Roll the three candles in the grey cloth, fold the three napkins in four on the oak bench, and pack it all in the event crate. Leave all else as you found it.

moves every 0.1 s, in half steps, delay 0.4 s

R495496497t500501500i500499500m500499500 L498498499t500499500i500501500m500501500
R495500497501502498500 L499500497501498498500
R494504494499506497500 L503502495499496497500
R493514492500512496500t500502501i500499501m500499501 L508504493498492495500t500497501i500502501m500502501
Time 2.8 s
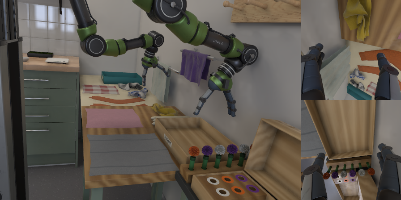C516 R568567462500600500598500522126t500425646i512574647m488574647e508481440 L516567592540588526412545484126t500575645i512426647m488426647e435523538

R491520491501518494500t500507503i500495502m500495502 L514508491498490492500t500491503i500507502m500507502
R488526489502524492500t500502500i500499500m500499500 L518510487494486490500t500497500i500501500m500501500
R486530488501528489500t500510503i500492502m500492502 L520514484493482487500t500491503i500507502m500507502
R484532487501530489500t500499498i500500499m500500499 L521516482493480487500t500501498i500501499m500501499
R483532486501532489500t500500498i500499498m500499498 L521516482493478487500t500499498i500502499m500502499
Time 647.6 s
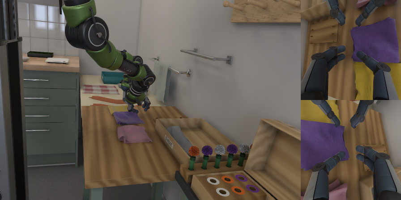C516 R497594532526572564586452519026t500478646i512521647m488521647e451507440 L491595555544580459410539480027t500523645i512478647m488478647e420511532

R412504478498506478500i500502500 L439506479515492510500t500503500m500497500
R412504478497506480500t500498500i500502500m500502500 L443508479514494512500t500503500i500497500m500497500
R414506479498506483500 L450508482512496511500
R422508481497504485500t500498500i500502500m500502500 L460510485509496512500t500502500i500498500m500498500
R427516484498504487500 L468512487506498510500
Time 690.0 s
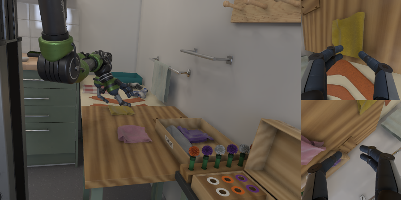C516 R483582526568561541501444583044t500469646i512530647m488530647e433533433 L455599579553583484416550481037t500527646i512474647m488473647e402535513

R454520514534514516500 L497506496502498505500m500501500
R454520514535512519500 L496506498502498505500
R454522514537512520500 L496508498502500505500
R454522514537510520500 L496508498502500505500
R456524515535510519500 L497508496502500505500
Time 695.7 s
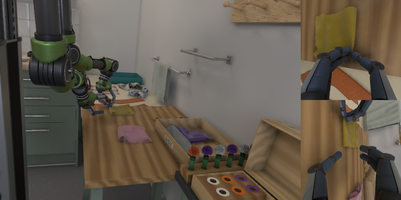C516 R452600542561544566547413516044t500469646i512530647m488530647e430535426 L453609579537589472408532479001t500509643i512490645m488490645e408535524

L501504498t500492497i500507497m500507497
Lt500488495i500511496m500510496
Li500508497
Lt500493497i500506498m500507498
R499498497 Lt500493497i500505498
Li500505498m500508497
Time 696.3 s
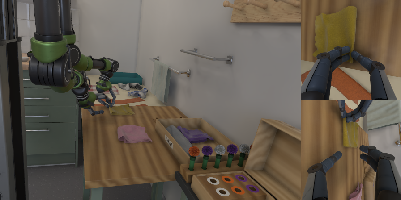C516 R452600542561544566547413516044t500469646i512530647m488530647e430535426 L453609579537589472408532479000t500507643i512491645m488492645e408535524

Lt500492497i500506498
Lm500509497
Lt500491496m500509496
Lt500490495i500507497m500510496
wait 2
R497500501 L501498498i500507497
R498502504 L501494498499500497500
R496504507501500498500 L501490498501502494500
R496504512 L500486500502502492500
R495504513 L501482498503500490500
R494504515 L501478498501500489500m500511496
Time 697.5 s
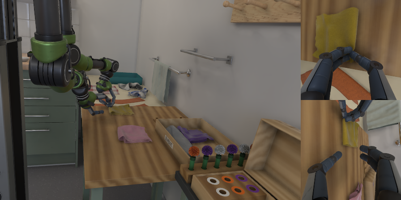C516 R452600542561544566547413516044t500469646i512530647m488530647e430535426 L453609579537589472408532479000t500504642i512495644m488492645e408535524

R495506513 L501478498502500488500
R495506513 L503478499504500488500
R495504513 L504478497503500490500
R495504513 L504478497503500490500i500506497
R495504513 L505478498501500489500
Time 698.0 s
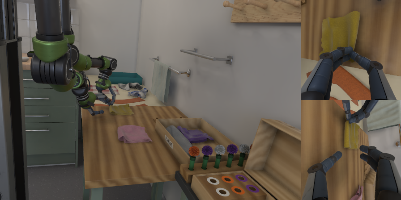C516 R451601545561544566546412515044t500469646i512530647m488530647e429534429 L454606579543586472410538479000t500504642i512496644m488492645e407535523

R498504512 L505478498501500489500
R498502512 L505480498502500492500
R498502508 L504484497502500492500
R497502505 L504486497
R498500504 L502490496500500496500
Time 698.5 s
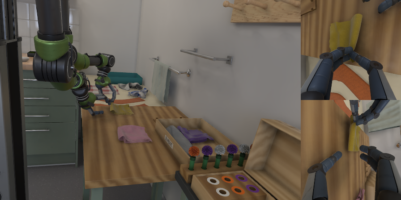C516 R450602548561544566546412515044t500469646i512530647m488530647e429533433 L455601579549583474413545480000t500504642i512496644m488493646e405535520

L501492498
L501496498501500498500
hold
hold
hold
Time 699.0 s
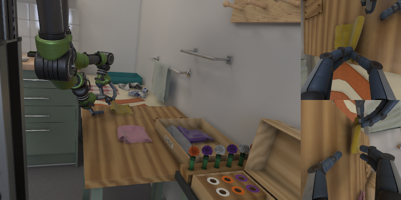C516 R450603551561544566546413515044t500469646i512530647m488530647e429533436 L456598579553581475415549481000t500504642i512496644m488493646e405535519

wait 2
R501498503
R501498507i500501500
R503500515
R505500521500502500500
R507500524
R510500528
R513500527
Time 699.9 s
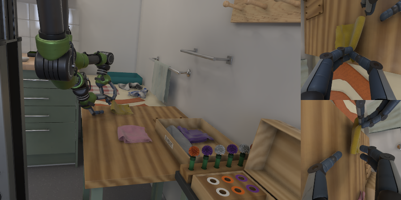C516 R450603551561544566546413516044t500469646i512530647m488530647e429532437 L456598579553581475416550481000t500504642i512496644m488493646e405535518

R513500527
R514500525
R514500525
R515500522
R515498522
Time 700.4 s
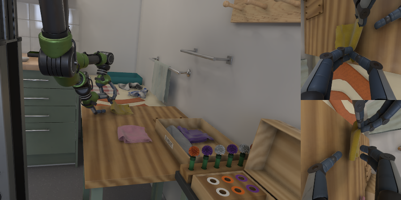C516 R452603557562544565546413515044t500469646i512530647m488530647e429530443 L456598579553581475416550481000t500504642i512496644m488493646e405535518

R517498518
R516498517
R515500515
R513498514
R514498512
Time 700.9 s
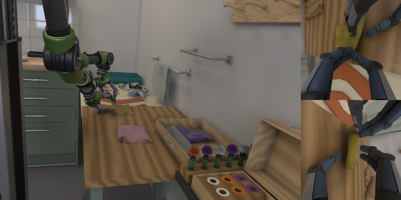C516 R456603563562544565546413515044t500469646i512530647m488530647e430528450 L456598579553581475416550481000t500504642i512496644m488493646e405535518

R511498508
R508498506
R504498505
hold
R501500498
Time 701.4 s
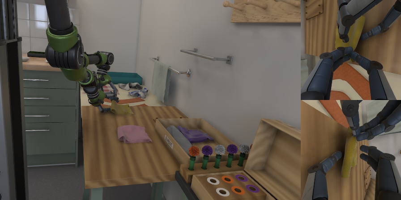C516 R459603567562544565546413515044t500469646i512530647m488530647e431526455 L456598579553581475416550481000t500504642i512496644m488493646e405535518

hold
hold
hold
R500498500i500499500m500499500
R502498501t500501500
R505498503t500505499i500496499m500496499
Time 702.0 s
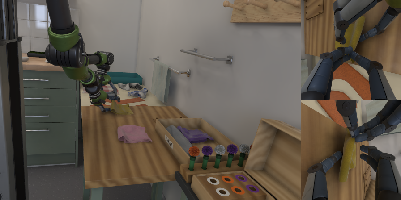C516 R461604568562544565546413515044t500469646i512530647m488530647e432525457 L456598579553581475416550481000t500504642i512496644m488493646e405535518

Rt500502500i500498500m500498500
R504496502t500505499i500496499m500496499
Rt500499500i500499500m500500501
Rt500499500i500501500m500500501
R499498497t500503500i500498500m500498500
R499500497t500503500
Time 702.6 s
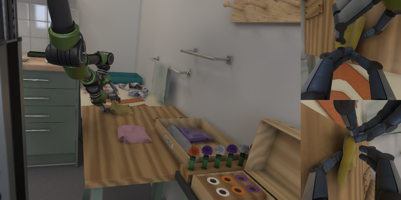C516 R462604568562544565546413515039t500472645i512528646m488527647e432524458 L456598579553581475416550481000t500504642i512496644m488493646e405535518

Rm500496499
Rt500508498i500493499m500492498
Rt500502500i500499500m500498500
Rt500506499i500496499m500496499
R496500498t500499501i500500501m500500501
Ri500498501
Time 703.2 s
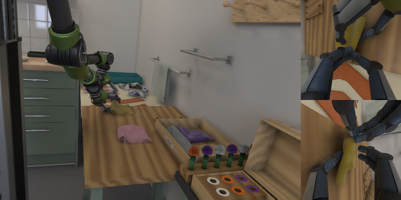C516 R462604569562544565546413515032t500475645i512525646m488524646e432524458 L456598579553581475416550481000t500504642i512496644m488493646e405535518

Rt500501500i500499500m500499500
R499500497t500499500i500499500m500500501
Rt500503499i500498499m500497499
R499500497t500501501i500498501m500498501
Rt500504499i500497499m500496499
Rt500510497i500492498m500492498
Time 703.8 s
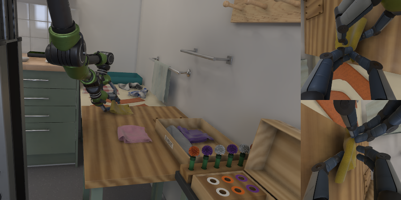C516 R462604569562544565546413515024t500479645i512521646m488520646e432524458 L456598579553581475416550481000t500504642i512496644m488493646e405535518

Rt500501500i500499500m500498500
R499500497t500503499i500497499m500497499
Rt500497502i500502501m500501501
Rt500502500i500498500m500498500
Rt500505498i500496499m500495498
R498500499t500511496i500492498m500491497
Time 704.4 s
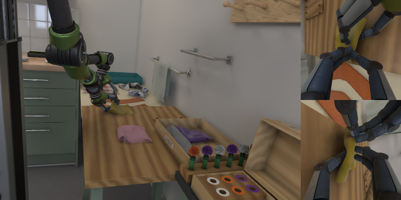C516 R462604569562544565546413515012t500486643i512515645m488514645e432524458 L456598579553581475416550481000t500504642i512496644m488493646e405535518

Ri500493498
Rt500509497i500492498m500493498
R497500496t500505499
Ri500495499m500496499
Ri500496499
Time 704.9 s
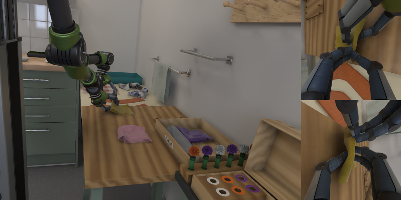C516 R462604569562544565546413515001t500492642i512511644m488509644e432524458 L456598579553581475416550481000t500504642i512496644m488493646e405535518

R498500499t500506498i500495498m500494498
Ri500494498
R498500499
Rt500505498i500495498m500495498
Rm500495499
R499500497t500509496i500492497m500492497
Rt500510495i500491496m500490496
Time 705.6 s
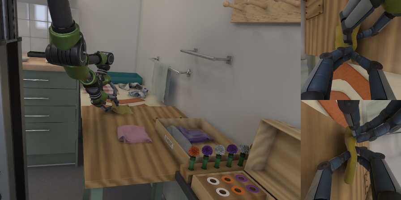C516 R462605569562544565546413515000t500493643i512510645m488508645e432524459 L456598579553581475416550481000t500504642i512496644m488493646e405535518

R499500497
Rt500511495i500491496
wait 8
Lt500492496i500505498m500509496
Lt500498499i500501500m500504498
L498498499t500507502i500493502m500497500
Lt500510503i500491503m500495501
Lt500510503m500494501
Lt500506502m500496501
Lt500504501i500496500m500496500
L498496499m500498500
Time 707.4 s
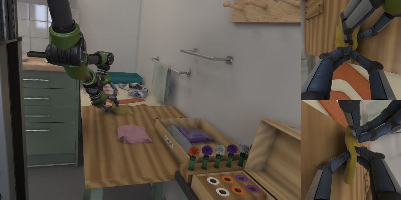C516 R462605569562544565546413515000t500493643i512509645m488508645e432523459 L456598579553581475416550481000t500507643i512493645m488492645e405535518

L496494503t500503500i500496500m500496500
L494490506502500496500
R499496497 L494486511503500495500t500504500i500496500m500496500
R501494498 L494480515502500492500
R507484495 L497476519503500490500t500504500i500496500m500496500
R515468492 L501474523503500490500
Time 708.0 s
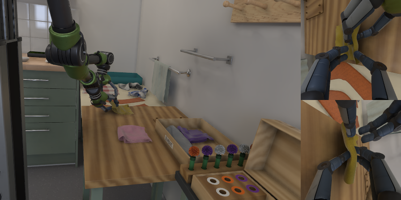C516 R462605569562544565546413515000t500493643i512509645m488508645e432523459 L456598579553581475416550481014t500516646i512485646m488485646e405535519

R524456490 L505476521503500490500t500503500i500497500m500497500
R526450489 L505480516
R530452487499500502500 L503484511500500496500i500498500
R529452484 L503488506502500496500t500501500m500499500
R532450483498502504500 L503492504t500501500m500499500
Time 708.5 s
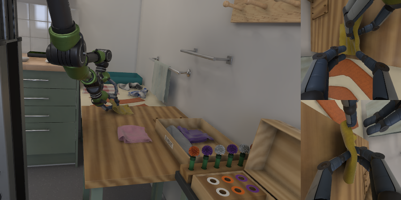C516 R463603568562544565546413515000t500493643i512509645m488508645e432525457 L456594583558578476419555482024t500521646i512480647m488480646e405535519

R533450481497502505500 L503494504501500498500i500499500m500499500
R535450480497502505500 L502494501t500501500i500499500m500499500
R536452476497502505500 L500494500m500499500
R537454474498504504500 L499494497t500501500i500499500m500499500
R538452471500506504500 L500494496
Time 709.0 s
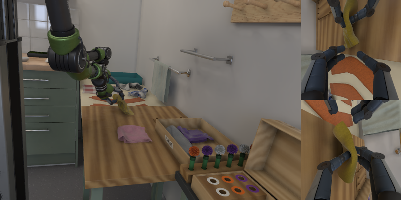C516 R469593565561546565548413516000t500493643i512509645m488508645e434528449 L457591586561576477421558482028t500523646i512478647m488478647e406535521

R540454467499506506500 Lt500501500i500499500m500499500
R542454464497506505500 L499496493
R543454462498506504500 L499496493i500499500m500499500
R544458460497504501500 L499496493
R545460458496502500500 L500496491t500501500i500499500m500499500
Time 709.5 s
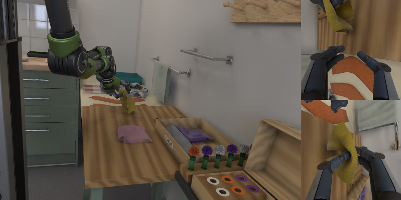C516 R477582561561549563551416517000t500493643i512509645m488508645e436530444 L457590587561576477421558482031t500525646i512477647m488477647e406535522

R546462457492500498500 L500496491
R545464454487500495500 L501498489t500501500i500499500m500499500
R547468450482498491500 L500498487
R546470452479498489500 L501498485t500501500i500499500m500499500
R542474455477498488500 L501498485
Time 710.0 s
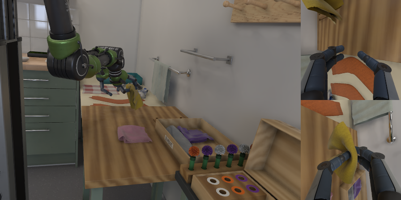C516 R487573553561552560554418517000t500493643i512509645m488508645e438531439 L458589585561576477421558482033t500525646i512476647m488476647e406535521

R534478462481498490500 L500498487
R526484469484498491500 L501498489
R516490479488498493500
L500498496
R503498495
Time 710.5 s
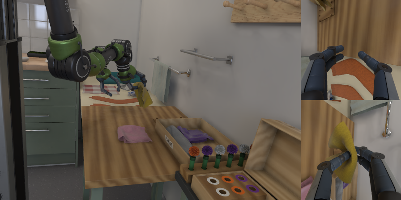C516 R498566543563556554549418528000t500493643i512509645m488508645e440532438 L458589583561576477421558482035t500527646i512474647m488475647e405535519

hold
hold
hold
R497498496
hold
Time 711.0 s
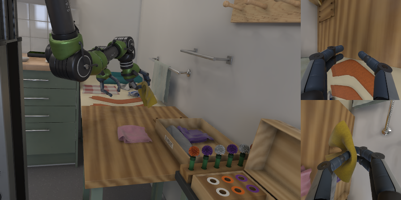C516 R501565539565558550545418536000t500493643i512509645m488508645e441531438 L458589582561576477421558482035t500527646i512474647m488474647e405535518

hold
hold
hold
hold
hold
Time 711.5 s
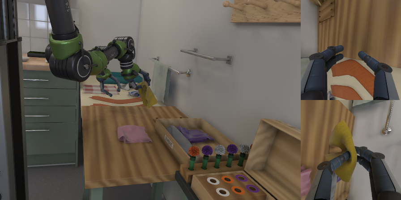C516 R501565538565558549545418536000t500493643i512509645m488508645e440531438 L458589582561576477421558482035t500527646i512474647m488474647e405535518

hold
R503496495496498498500 L497498496
R507494490492496494500 L498498495
R515492485487492491500 L499498493
R519490478481488485500
R525488475475486482500 L500498491
R527488471472484480500 L501498489
R529488470470484479500 L502498488
R528488469467482480500 L501498489
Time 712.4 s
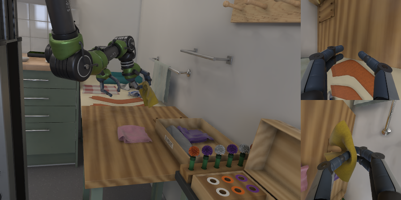C516 R503564537566558548541419542000t500493643i512509645m488508645e441531438 L458589581561576477421558482035t500527646i512474647m488474647e404535518

R527490471467482480500 L499498488
R527490471467482482500 L500498487
R526492473467482485500 L500498487
R526494473467482485500 L502498488
R526494473466482486500 L502498488
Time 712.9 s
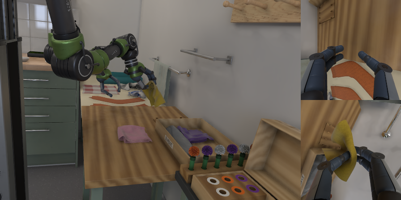C516 R510562531568559544523426563000t500493643i512509645m488508645e441531439 L459589580561576477421558482035t500527646i512474647m488474647e404535516

R525496475466482486500 L503500486
R524494477466482486500 L501500485
R522496476465482486500 L501500485
R522496476465482486500 L501498485
R521496477465482488500 L501498485
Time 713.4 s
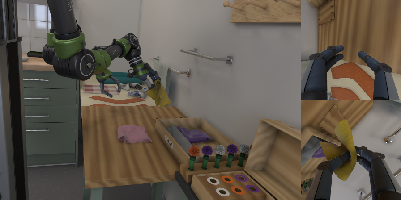C516 R516561525569561539505443582000t500493643i512509645m488508645e442531440 L460589577561576477421558482035t500527646i512474647m488474647e403535515

R521496477465480488500 L502498483
R521496477465480488500 L502500483
R521496477465480488500 L504500484499500502500
R521496477464480490500 L502500483
R521498477465480493500 L502500483
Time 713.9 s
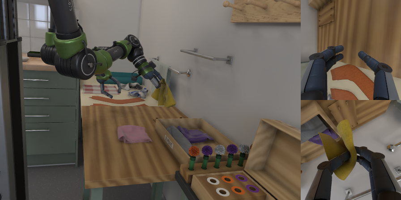C516 R521560520570564532488467593000t500493643i512509645m488508645e443530441 L460589574561576477421558482035t500527646i512474647m488474647e402535513

R523498478465480493500 L502500483
R524498477465480493500 L502500483
R524498477465480493500 L502500483
R522500476464480494500 L503500481
R523500478464480494500 L503500481
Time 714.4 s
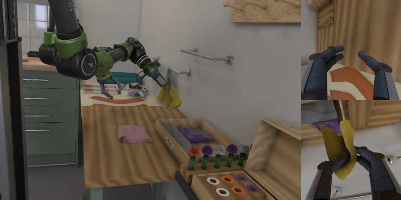C516 R526560516570567526471494595000t500493643i512509645m488508645e444530441 L461590571560576477420558482035t500527646i512474647m488474647e401535511

R523500478464480494500 L503500481499500502500
R524500477463480496500 L503500481
R524500477463480496500 L503500481
R524500477463480496500 L501500480
R523500478464480499500 L502500479
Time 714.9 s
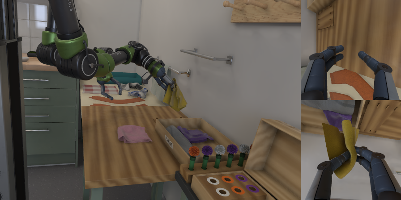C516 R531560511569570518457520588000t500493643i512509645m488508645e445530441 L462590568560576477420558482035t500527646i512474647m488474647e399534509

R521500477464480499500 L502500479
R523500478466480500500 L504500480
R523502478466478500500 L503500481501500503500
R523500478467478503500 L503500481
R521502477467478503500 L503500481
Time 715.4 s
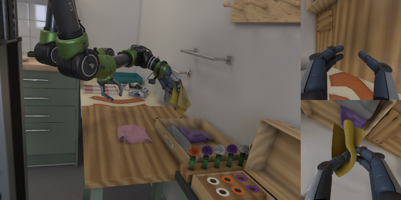C516 R537560506568573508445544571000t500493643i512509645m488508645e445530440 L463590564560577476420557482035t500527646i512474647m488474647e397534507

R523502478467478503500 L503500481
R523502478467478503500 L503500481
R523502478466478504500 L503500481
R522502480468478505500 L504500480
R522504480467476507500 L502500479
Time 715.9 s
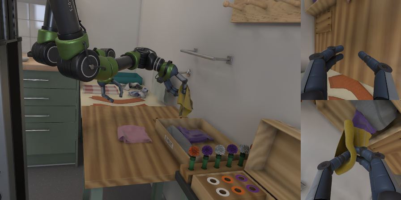C516 R542561502566575500434558548000t500493643i512509645m488508645e446531438 L464591560559578477419556482035t500527646i512474647m488474647e395533506

R522504480467476507500 L502500479499500502500
R522504480467476507500 L503500481
R522504480468478505500 L503500481
R521504482469478506500 L503500481
R517504484472480505500 L502500483
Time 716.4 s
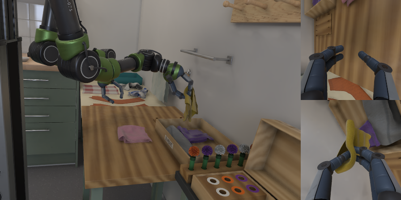C516 R548562497564577492426564520000t500493643i512509645m488508645e447531436 L465591556559578477419556482035t500527646i512474647m488474647e393533505

R514502487479484505500 L501500485
R507502490485490503500
R504500493492494502500 L499500493
hold
hold
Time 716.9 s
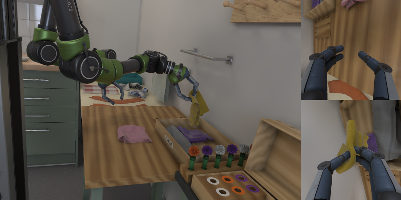C516 R552563494562577484422561492000t500493643i512509645m488508645e448531435 L466591552558578476418555482035t500527646i512474647m488474647e391533504

hold
hold
hold
hold
hold
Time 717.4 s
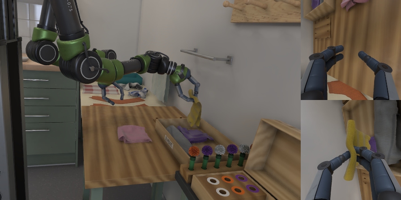C516 R553564493561577482421560486000t500493643i512509645m488508645e449531435 L466592551558578476418555482035t500527646i512474647m488474647e390532504

hold
hold
hold
hold
hold
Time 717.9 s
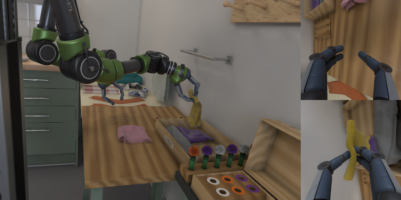C516 R553564493561577482421560486000t500493643i512509645m488508645e449531435 L466592551558578476418555482035t500527646i512474647m488474647e390532504

hold
hold
hold
hold
hold
